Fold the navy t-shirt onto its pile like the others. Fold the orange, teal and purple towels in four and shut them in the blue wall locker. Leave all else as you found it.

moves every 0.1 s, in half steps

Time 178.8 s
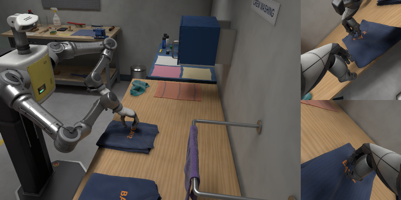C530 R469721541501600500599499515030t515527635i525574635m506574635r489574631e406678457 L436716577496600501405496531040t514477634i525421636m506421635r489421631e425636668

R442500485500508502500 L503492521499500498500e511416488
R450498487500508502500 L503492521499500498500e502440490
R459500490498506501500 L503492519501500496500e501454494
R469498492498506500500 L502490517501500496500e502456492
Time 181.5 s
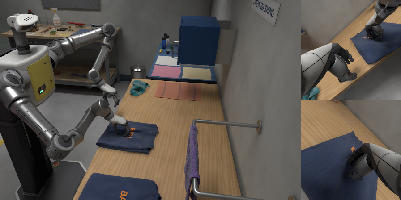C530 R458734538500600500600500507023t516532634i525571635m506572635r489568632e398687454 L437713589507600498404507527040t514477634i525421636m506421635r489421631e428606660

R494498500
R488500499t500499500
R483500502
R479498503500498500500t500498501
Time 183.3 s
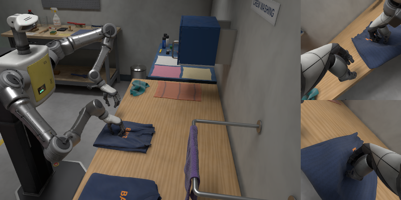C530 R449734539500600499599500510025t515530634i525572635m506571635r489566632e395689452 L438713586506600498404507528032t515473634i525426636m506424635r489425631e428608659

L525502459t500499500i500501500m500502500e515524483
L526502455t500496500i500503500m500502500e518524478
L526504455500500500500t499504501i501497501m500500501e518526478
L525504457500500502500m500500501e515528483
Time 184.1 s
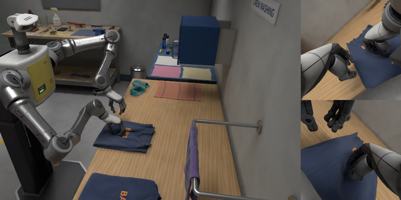C530 R449734539500600499599500510025t515530634i525572635m506571635r489566632e395689452 L449716570503600499404503528029t515472634i525426635m506426636r489426631e435617650

L515512475502500500500
L512512476501500502500
L509512482
L506514485500500502500
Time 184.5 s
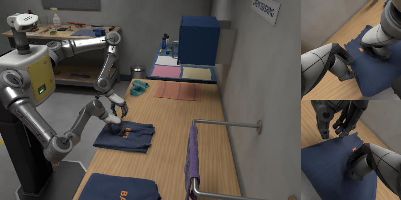C530 R449734539500600500599500510025t515530634i525572635m506571635r489566632e395689452 L452719565501600500404501528030t515472634i525426635m506426636r489426631e438619644

L504516491
L501518494
L499520498500500500500
R498500500 L498526500e504520491
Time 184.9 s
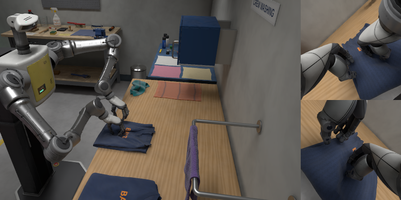C530 R449734539500600500599500510025t515530634i525572635m506571635r489566632e395689452 L453724563500600500404500528030t515472634i525426635m506426636r489426631e438622642

R498502500 L498532500e505522489
R498504500 L498536500
R498504500 L498534500
L498532501
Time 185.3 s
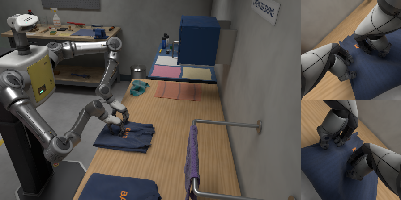C530 R449735539501600499599499510024t515530634i525571635m506571635r489566632e395690452 L453731563499600500404499527030t515472634i525426635m506426636r489426631e439627641

R498502500501500502500 L498528501
L498520501
Lm500499500
hold
Lm500498500
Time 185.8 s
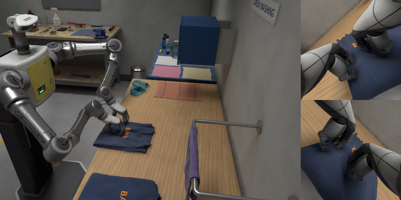C530 R449735539503600499599497511024t515531634i525572635m506571635r489566632e395690452 L453733563497600499404498527029t515472634i525427635m506427635r489426631e439630641

L497510503
hold
Lm501497501
hold
R498504500502500507500 L495510503
R496504501502498507500 L491510504503498495500
R492502500502496507500 L484510504503494495500i499499501
R490502500502494507500t500499500 L480510505503492495500m500498502
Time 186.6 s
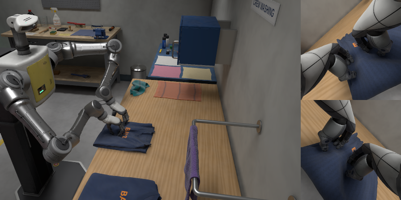C530 R449735539504600499599497513023t516532634i525572635m506571635r489566632e394690452 L452733563497600499403498525031t515472634i525425636m507425635r489426631e439631641

R487504501502494507500 L476510506503492495500i499501500
R487504501502494509500 L474510506503492495500t500501501m499500501e504518484
R489502501502494509500 L474510506503492495500i500503499m499501500
R491502502500494508500 L474510506503494495500
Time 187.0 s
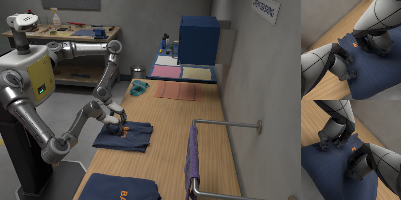C530 R446735540504600500598496519022t516533633i525572635m506571635r489566632e393689450 L448733564498600499402498518031t515472635i525424636m506425636r489426631e439632640

R494502500 L478510505503496495500i500503500m500501500
R496502501500500508500 L483510504503498495500i500503500m500501500
R498504500 Lt500501500
Li499504500m500501500
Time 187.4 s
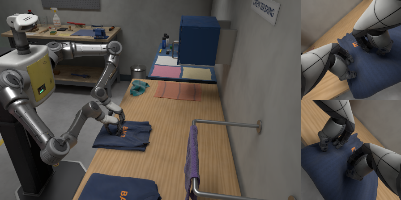C530 R445735540504600500598496521022t516533633i525572635m506571635r489566632e393689449 L446733564498600499401498515031t515472635i525425636m506425636r489426631e439633640

Lm500502500
Li499504499
hold
hold
Lt500501499i500503499
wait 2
Li500502500
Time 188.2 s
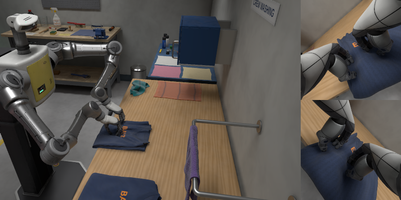C530 R445735540504600500598496521022t516533633i525572635m506571635r489566632e393689449 L446734564498600499401498515030t515473634i525427635m506427635r489426631e439633640

hold
Lt500498500i500501500m500501499r500502500
R500500500 L491506502t500494499i500503499m500503499r500506500
R499494498 L491500502t500493499
R499484498 L493490502501506494500t500495499
R501468494500506508500e519478499 L495472505501510494500t500498500
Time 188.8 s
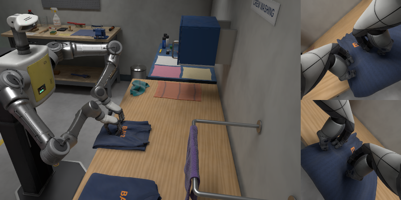C530 R445734540504600499598497521024t515531634i525571635m506571635r489566632e393689449 L446733564497600499401497516022t516467633i525429634m506429635r489432631e439632641

R500454492502508507500e520474495 L496460509502514492500t499501500i500501500r500501500
R499450487503508505500t500498500i500501500m500502500r500506500 L497456512500512490500t499502501i500499501
R500452484501510504500t499497500i500502500m500503500r500509500 L501458513500508490500t499505501i500497501m500497501r500494500e493468519
R501456478500510500500 L505460512500504490500r500493500e495468513
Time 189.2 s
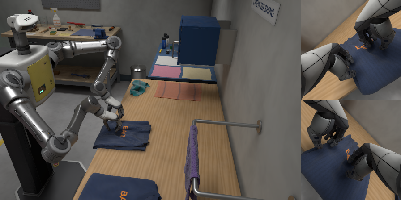C530 R445724537503600500599497515027t515529634i525572635m506572635r489571632e396685448 L446724567500600500403500523025t515469634i525428635m506429635r489431631e438625645

R503460470501510496500 L509462513498502491500e490476516
R503464464501508494500i500501500 L516464512498500491500e490478522
R505468456500510494500 L517466515500500494500m500499500e489478520
R508470452500510494500 L523468516500500494500e488476524
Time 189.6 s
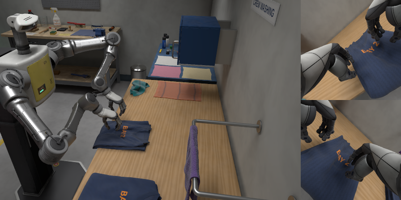C530 R446717530507600500599493508030t515528634i525574635m506574635r489575632e394682442 L449716570506600499403506524029t515472634i525427635m506427635r489426631e435619649

R512472445500508494500 L527472515498500493500e487480519
R513476439500508494500 L531478516498500493500
R514480437500510494500 L531482516500500494500
R513486441500508494500 L529486516500500494500
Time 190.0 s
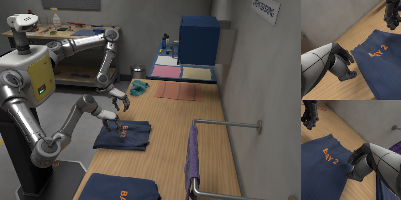C530 R450711517511599500599489502030t515528634i525574635m506574635r489575632e389678434 L456712573510599498403511524030t515472634i525427635m506426635r489426631e433615654

R509492449501506496500 L526490513500500494500
R507496463501504496500e482484475 L518496511499500496500
R503496478 L511498507
hold
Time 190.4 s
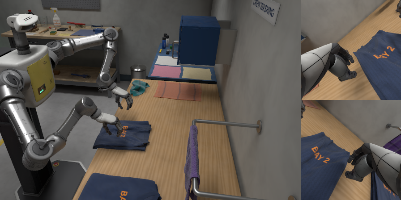C530 R452710509514599500599486499030t515528634i525574635m506574635r489575632e385675427 L461710575513599497404514524030t515472634i525427635m506426635r489426631e431615657

hold
R498500500
hold
R498498500500502500500
hold
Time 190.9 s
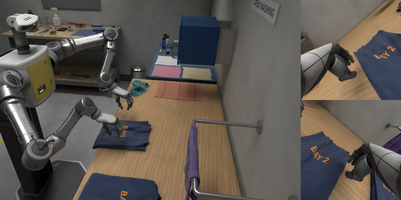C530 R452710508514599500599486498030t515528634i525574635m506574635r489575632e385675427 L461710575513599497404514524030t515472634i525427635m506426635r489426631e431615657

hold
hold
L496498499 B498500500
B491500500
B480501500
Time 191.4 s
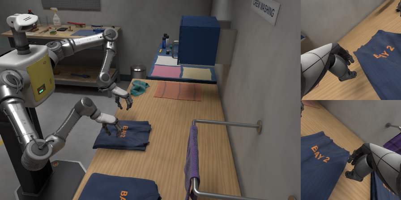C530 R450711509514599500599486498030t515528634i525574635m506574635r489575632e383675428 L459711575513599497404513524030t515472634i525427635m506426635r489426631e430615657

L493494502 B468501500
B457502499
B447502499
B441502499
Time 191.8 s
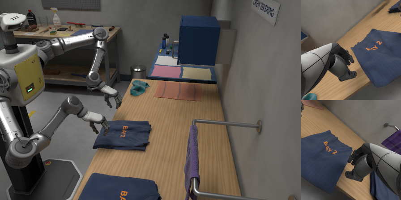C530 R430710512514599500599486498030t515528634i525574635m506574635r489575632e366675430 L439710579513599497404514524030t515472634i525427635m506426635r489426631e413615660

B437502500
B434503499
B434503499
B438502499
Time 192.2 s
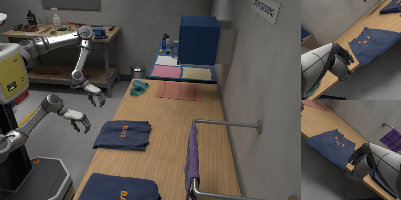C530 R402710516514599500599486497030t515528634i525574635m506574635r489575632e338675435 L411710583513599497404514524030t515472634i525427635m506426635r489426631e385615665

B443502500
R502502499 B450502499
B459501499
B469501500
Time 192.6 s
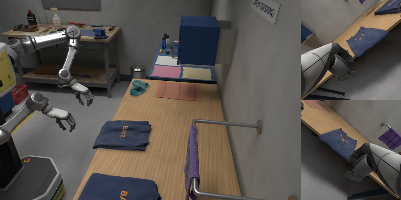C530 R382710519514599500599486497030t515528634i525574635m506574635r489575632e316675439 L391710586514599497404514524030t515472634i525427635m506426635r489426631e364615668

B481501500
B492500500
hold
hold
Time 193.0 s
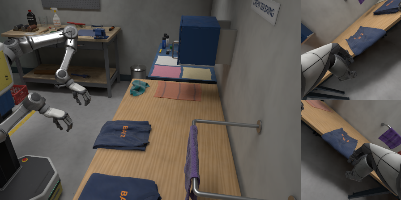C530 R379711520514599500599486497030t515528634i525574635m506574635r489575632e311675440 L389711587513599497404514524030t515472634i525427635m506426635r489426631e359615669

L496498499
hold
hold
hold
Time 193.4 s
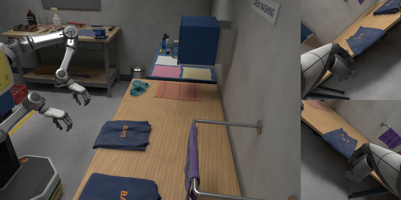C530 R379710520514599500599486497030t515528634i525574635m506574635r489575632e311675439 L388710587513599497404514525030t515472634i525427635m506426635r489426631e359615669

hold
hold
hold
hold
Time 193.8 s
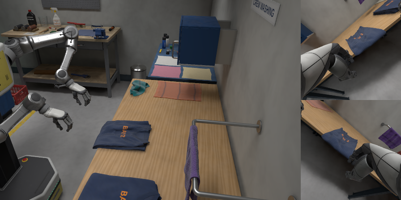C530 R379710520514599500599486497030t515528634i525574635m506574635r489575632e311675439 L388710587513599497404514525030t515472634i525427635m506426635r489426631e359615669

R498508500e502510500 L498508501e500510498
R498524500e502526500 L498524500e500526498
R498540500e500540500 L498540500e500542498
R498550500e498548501 L498550500e502552499
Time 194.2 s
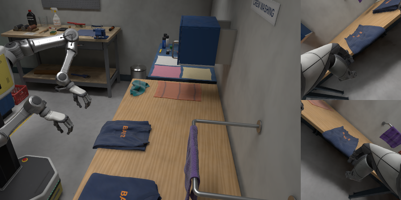C530 R379717520514599500599486497030t515528634i525574635m506574635r489575632e311680439 L388717587513599497404514524030t515472634i525427635m506426635r489426631e359620669

R498554501e497550503 L498554500e502556499
R498546501e500546502 L498544500e502548499
R498540500e500542500 L498540501e500542498
R498538500e502540500 L498538501e500542498
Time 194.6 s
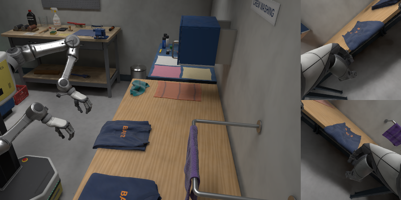C530 R379727520514599500599486497030t515528634i525574635m506574635r489575632e311690440 L388727587513599497404514524030t515472634i525427635m506426635r489426631e359631668

R498538500e502540500 L498538500e500542498
R498530501e504536501 L498530500e500534500
R498516500e506524500 L498516500e498520500
hold
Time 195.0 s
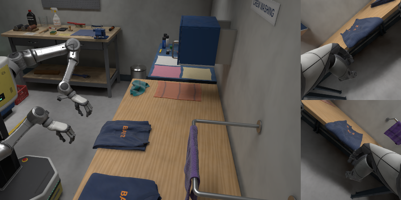C530 R379733520514599500599486497030t515528634i525574635m506574635r489575632e311697439 L388733587513599497404514525030t515472634i525427635m506426635r489426631e359637669

hold
hold
R498500501
Rt500499500i500501500m500502500r500501500 Lt500501500i500499500m500499500r500499500
R498500500500500498500t499495500i500505500m500505500r500505500 L498500500499500498500t499505500i500495500m500496500r500496500
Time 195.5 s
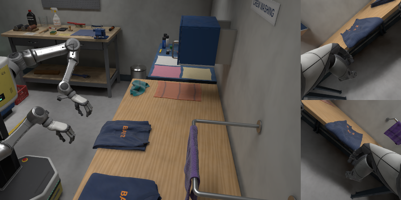C530 R379733520514599500599486497030t515527634i525574635m506574635r489575632e311697439 L388733587513599497404514524030t515472634i525427635m506426635r489425631e359637669

R500500500500500494500t499492500i500508500m500508500r500508500 L499500498498500493500t499508500i500492500m500492500r500492500
R502500500498502485500t498490500i500510500m500510500r500510500 L500500494498498485500t498510500i500490500m500490500r500490500
R502500500498504477500t498489500i500511500m500511500r500510500 L500502490496498476500t498511500i500489500m500489500r500489500
R504502501498504468500t498489500i500511500m500511500r500511500 L504504484495498470500t498511500i500489500m500489500r500489500e514550485
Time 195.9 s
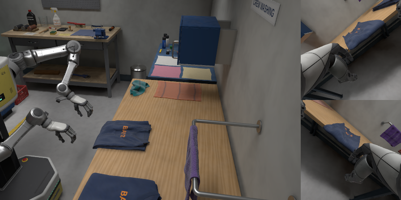C530 R380733520524597498597476496052t513517634i525585635m506586635r489586632e309701440 L389733585524597495406524523051t513483634i525415635m506415635r489415631e360643668

R510504502497504464500t498489500i500511500m500511500r500511500 L508504484492496465500t498511500i500489500m500489500r500489500e515558475
R512506503497504462500e488520507 L509506482491496463500i500492500e516562471
R514508501498504460500e476536513 L511508482491496461500e514566468
R518508502498504460500e473544518 L515510483493496461500e510570469
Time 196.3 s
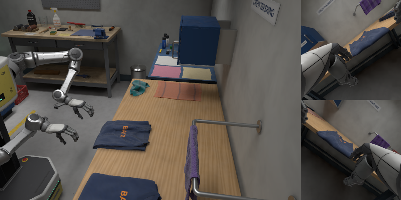C530 R384733520549587495587451494073t511506634i525596635m507596635r489596632e305707442 L393734582548587491415549519073t511493634i525404635m506404635r489404631e363655663

R518510502497506462500e479540519 L517510482493496461500e499584481
R520510503495504462500e486532521 L519510482491496461500e494590484
R524512504496504460500e493528521 L520512484491496461500e487592486
R524514504498504460500 L521512483491496461500e485586484
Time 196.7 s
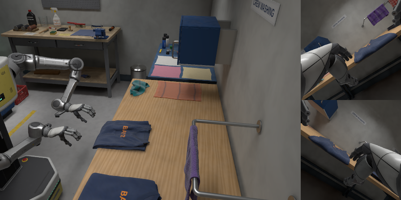C530 R389735521571569491569428493074t511506634i525596635m507596635r489597632e301715446 L398735578571569488432572513074t511494634i525404635m506404635r489404631e362673659

R526514502497504462500 L523514483493498461500e482584483
R528512503497504462500 L525514484493498461500e481576479
R528514503495502462500 L526514486491498461500e477576476
R530516503495502462500 L531516485491498461500e478570472
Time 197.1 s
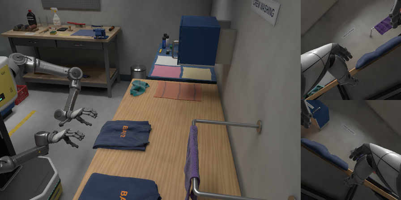C530 R396737521588546487545411494074t511506634i525596635m507596635r489597632e303719452 L404737574588546487455589507074t511494634i525404635m506404635r489404631e358690655

R536518505495500462500 L533518484493500461500e477568469
R538516503494500466500 L534518486494500466500e480558464
R537516501495500470500 L534518488495500470500e483550463
R527512501498500477500 L525512492498500477500e485540469
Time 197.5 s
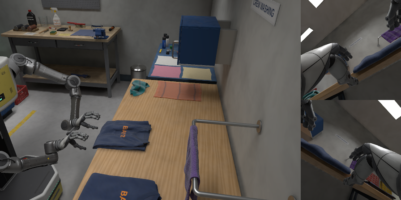C530 R405740522597521485521402497074t511506634i525596635m507596635r489597632e308722461 L412740571597521486479598503074t511494634i525404635m506404635r489404631e353703647

R516506502498500485500 L514506495500500485500e486528482
R506502501 L505500497500500494500e490516491
R500498500500500498500 L500500498499500498500e495508495
hold
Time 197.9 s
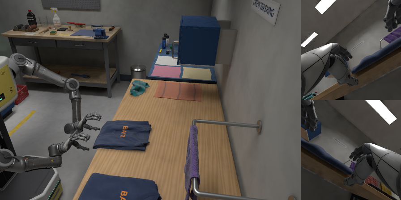C530 R407741522598513485513401498074t511506634i525596635m507596635r489597632e311722465 L414741570598514486486599502074t511494634i525404635m506404635r489404631e351707645

hold
hold
hold
R504498499 L504498499
R513500499 L513498499
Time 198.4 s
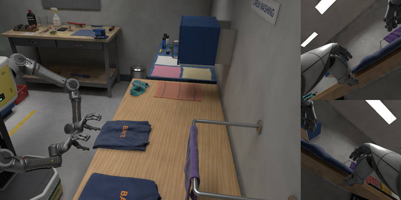C530 R408741522598514485513401498074t511506634i525596635m507596635r489597632e311722465 L415741570598514486486599502074t511494634i525404635m506404635r489404631e351707645

R523500498 L522498495500500498500
R530498495499500498500 L529498493
R534498494 L533498492499500498500
R534498496500500498500 L533498492499500498500
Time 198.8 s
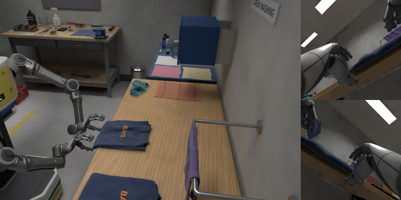C530 R414741521598512485512401498074t511506634i525596635m507596635r489597632e314721468 L421741569598512486488599502074t511494634i525404635m506404635r489404631e352707641

R532498496500500498500 L533498492
R532496496499500498500 L531498493500500498500
R526498496 L522498493
R515498500 L516498496500500498500
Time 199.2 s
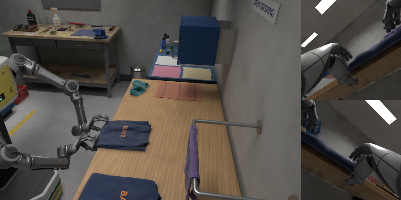C530 R421741520598511485511401499074t511506634i525596635m507596635r489597632e317720472 L428741567598511486489599502074t511494634i525404635m506404635r489404631e353707637

R506498500
R500496500500500498500
hold
R498498500500500500500
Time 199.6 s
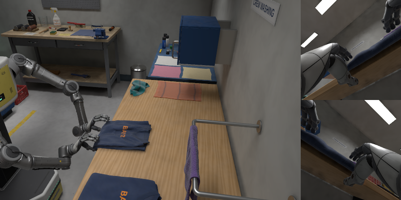C530 R422741520598510485510401499074t511506634i525596635m507596635r489597632e318720472 L429741567598510486490599502074t511494634i525404635m506404635r489404631e353707637

Rt500503500i500498500m500498500r500499500 Lt500499500i500502500m500502500r500502500
Rt501506500i500495500m500495500r500496500 Lt501495500i500506500m500505500r500505500
Ri500495500 Lr500505500
Rt501505500i500495500m500495500r500496500 Li500506500m500505500r500505500
Rt501504500i500495500m500495500r500495500 Lt501496500i500505500m500505500r500505500
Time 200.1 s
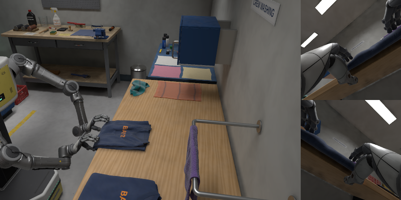C530 R422741520598510485510401499063t512512634i525591635m506591635r489593632e318720472 L429741567598511485490599502064t512489634i525410635m506409636r489409631e353707637

Rt501504500i500495500m500495500r500495500 Lt501496500i500505500m500505500r500505500
Rt501504500i500495500m500495500r500495500 Lt501496500i500505500m500505500r500505500
Rt501504500i500495500m500495500r500495500 Lt501496500i500505500m500505500r500505500
Rt501504500i500495500m500495500r500495500 Lt501496500i500505500m500505500r500505500
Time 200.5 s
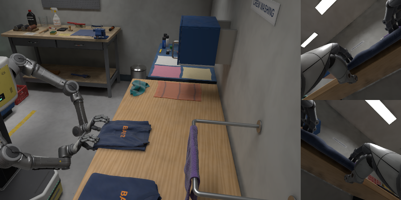C530 R422741520598510485510401499051t513517634i525584635m506585635r489586632e318720472 L429741567598511485490599502053t513485634i525416635m506416636r489415631e353707637

Ri500495500m500495500r500495500 Lt501496500i500505500m500505500r500505500
Rt501503500i500495500m500495500r500495500 Lt501496500i500505500m500505500r500505500
Rt501503500i500495500m500495500r500494500 Lt501496500i500505500m500505500r500505500
Rt501504500i500495500m500495500r500494500 Lt501496500i500505500m500505500r500505500
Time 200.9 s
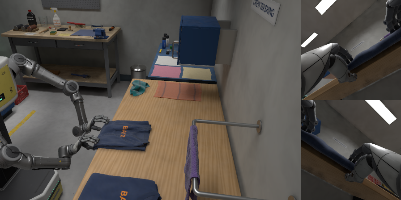C530 R422741520598510485510401499041t514521634i525578635m506579635r489580632e318720472 L429741567598511485490599502041t514480634i525423635m506422636r489422631e353707637

Ri500495500m500495500r500494500 Lt501496500i500505500m500505500r500505500
Rt501504500i500495500m500495500r500494500 Lt501496500i500505500m500505500r500505500
Ri500495500m500495500r500494500 Lt501496500i500505500m500506500r500505500
Rt501504500i500495500m500495500r500494500 Lt501496500i500505500m500506500r500505500
